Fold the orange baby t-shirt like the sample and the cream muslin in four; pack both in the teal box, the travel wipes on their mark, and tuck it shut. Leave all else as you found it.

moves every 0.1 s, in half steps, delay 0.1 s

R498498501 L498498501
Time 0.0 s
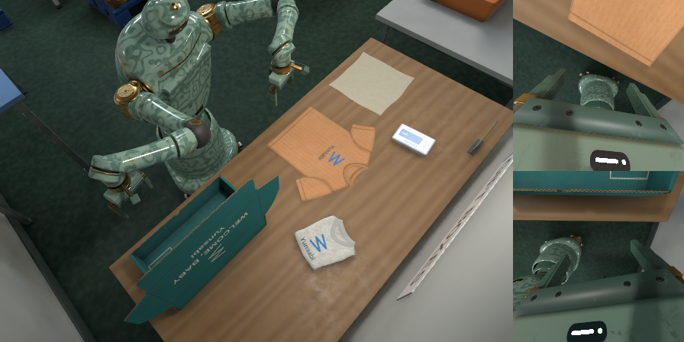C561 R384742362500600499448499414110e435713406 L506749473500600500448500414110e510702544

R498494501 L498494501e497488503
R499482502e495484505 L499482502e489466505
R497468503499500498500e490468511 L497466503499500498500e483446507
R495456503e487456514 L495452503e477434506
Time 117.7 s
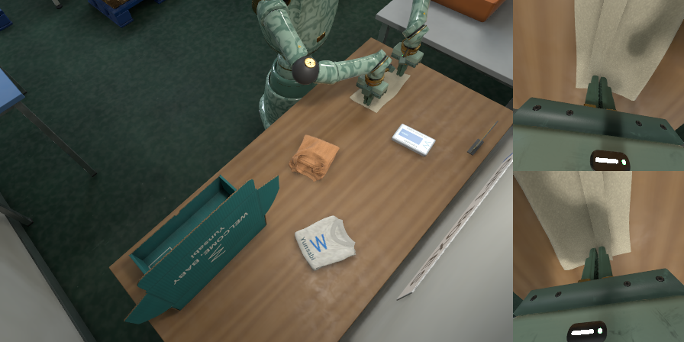C561 R594781483501600499571498430004e525709462 L635782520501600498429502570003e649712590

R501502498 L501502498
R503502497500500500505 L503502497500500500506
R503502497 L503502497
R503502497500500500505 L505502497500500500504
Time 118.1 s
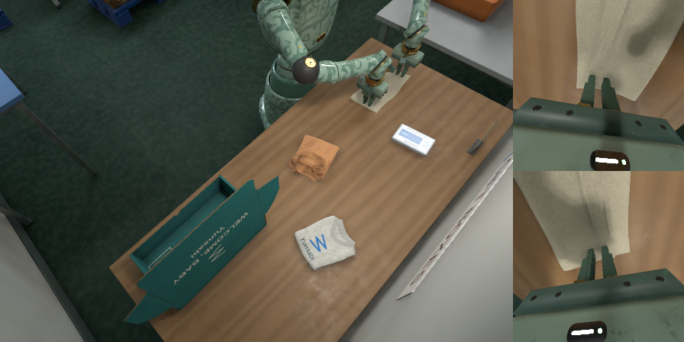C561 R594781483501600499571498430013e525709463 L636782519501600498429502570013e649712589

R503502495 L505502497
R503502495500500500504 L505502497500498500505
R505504495 L505502497
R503502497500500500505 L503502497500500500505
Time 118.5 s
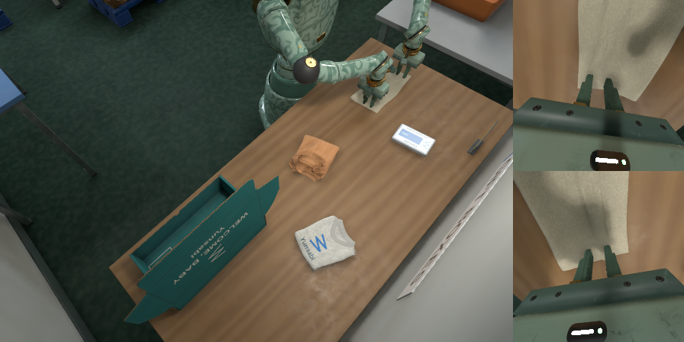C561 R595781482501600499571498430022e526710463 L636782518501600499428502570022e649712589

R503502495 L503502497
R503502495500500500505 L503502497500500500505
R503502497 L505502495
R503504497500500500505 L505502497500500500505
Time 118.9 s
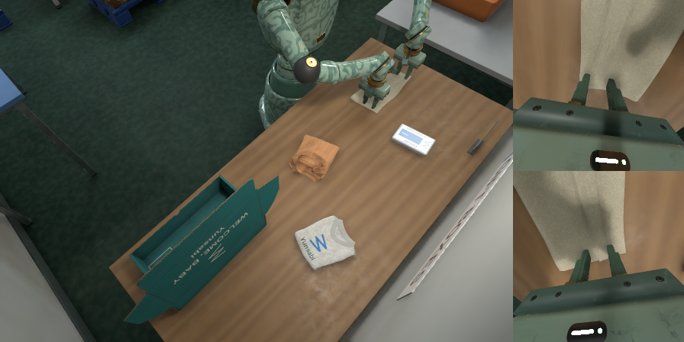C561 R596781481501600499571499430032e526710463 L637782518501600499429501570031e649712588

R505502495 L505502497
R503502497499500498497 L503502497
hold
L500502500499500498500
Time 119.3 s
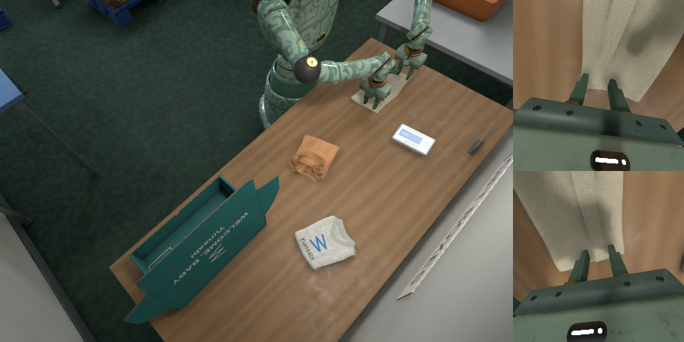C561 R596781480501600500571499430034e527710463 L638782517500600499429501570036e648712587

R499502498498500501500 L500502500
hold
hold
R500502500500500500503
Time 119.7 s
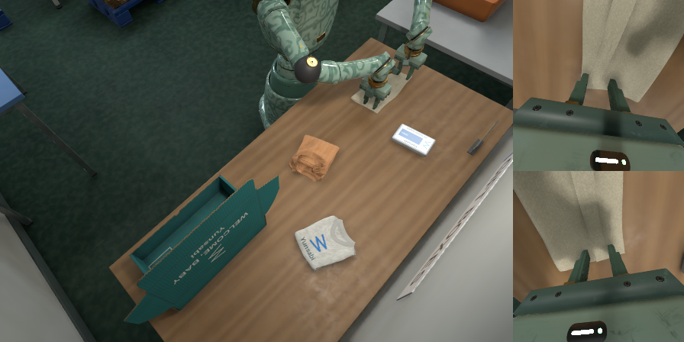C561 R596781480501600499571499430034e527710463 L638782517501600499429502570036e648712587

hold
R500502500499500498497
hold
hold
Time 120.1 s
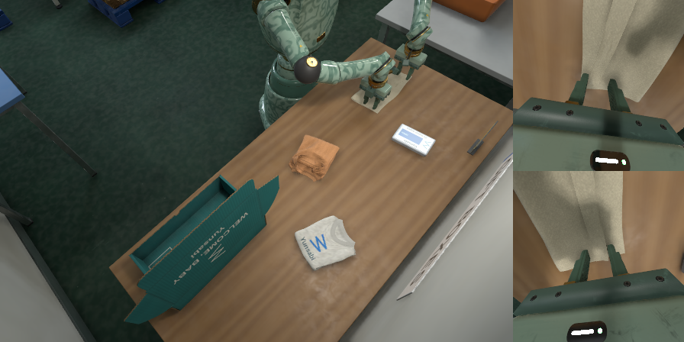C561 R596781480502600499571498430034e527710463 L638782517501600499429502570036e648712587

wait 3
R500498500 L500498500
R498494501 L499492502
R497486503 L497484503
R495480505498498501500 L495476505
R494476510 L491472506
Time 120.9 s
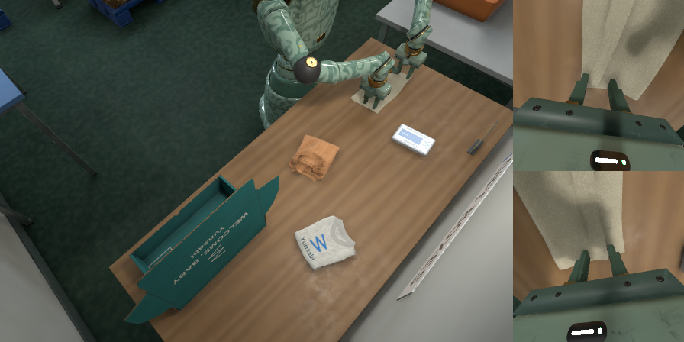C561 R596780480502600499571498430034e526709463 L638780517501600499429502570036e649711588

R493474514501500502500 L487470505
R492472517502500501500 L483472505502500501500
R491472519 L478472504
R491476521 L476478502
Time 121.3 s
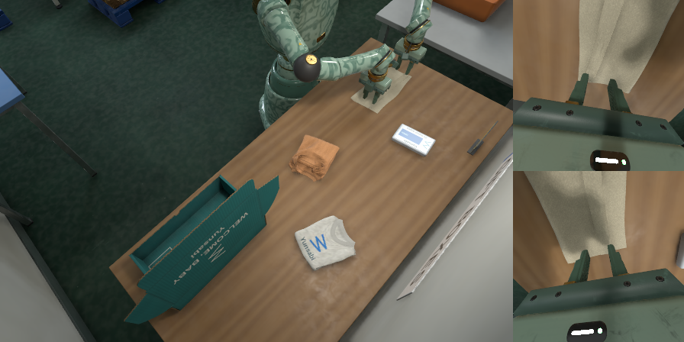C561 R595775483501600499572499430034e526706462 L635774518501600499429501570036e650708588

R493480520501500502500 L476482504
R494486518 L482486503501500502500
R497488513 L486490502
hold
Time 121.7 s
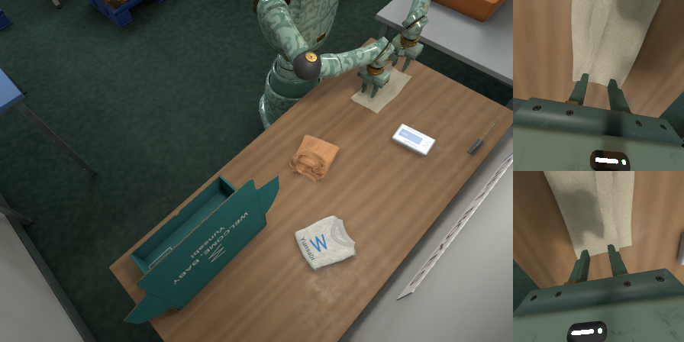C561 R593770487500600499572499430034e526703461 L631770519500600499429501570036e650705587

hold
hold
R506500500 L499500496
R515502500500500500504 L501500489500500500503
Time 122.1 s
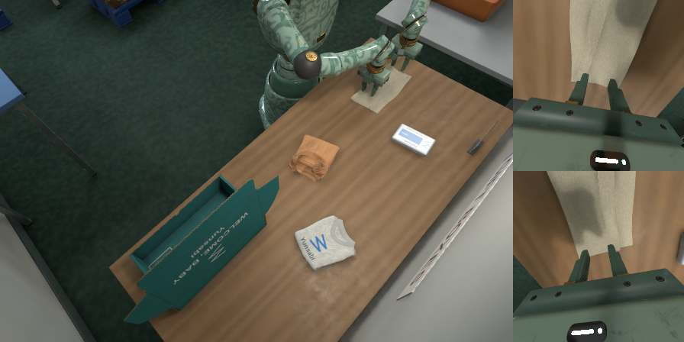C561 R593770488500600499572500430034e526702461 L630770519500600500429500570036e650705587

R522506498499500498500 L501504481499500498500
R528510497499500498503 L502510477
R532514496499502498500 L502514475498500499500
R534518497498502499503 L504518474498500499504
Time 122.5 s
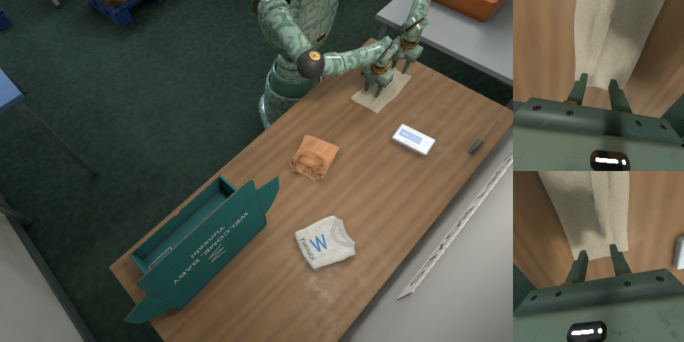C561 R598771487501600499572499430041e530704463 L630771515501600500429501570039e649706584

R531522500497500497500 L505522478497500497500
R525524500 L504522482
R518524499 L503524487
R513522503 L502524491
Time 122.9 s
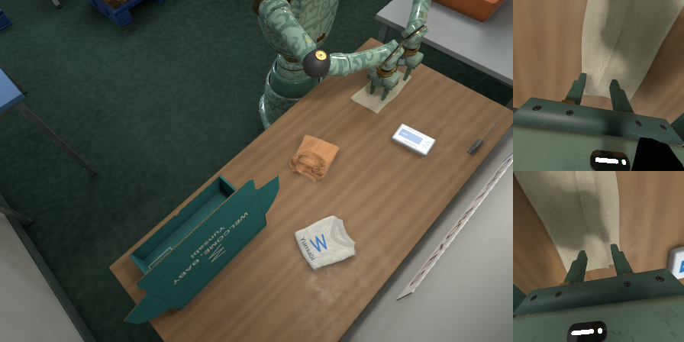C561 R604776487502600498571497430044e535707467 L631776510502600498429503570043e646709580

R507518502 L500520494
R504514501 L499514498
L500508500
hold
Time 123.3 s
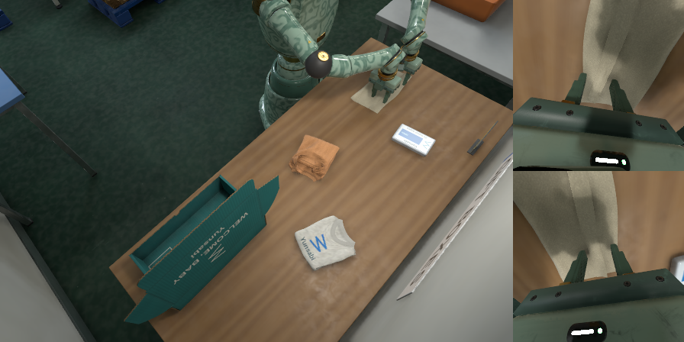C561 R607780487502600498571497430044e537709469 L631780509502600498429503570043e644712579

hold
hold
R498500501 L500500500
R500504500 L501502498
R500506500 L501504498
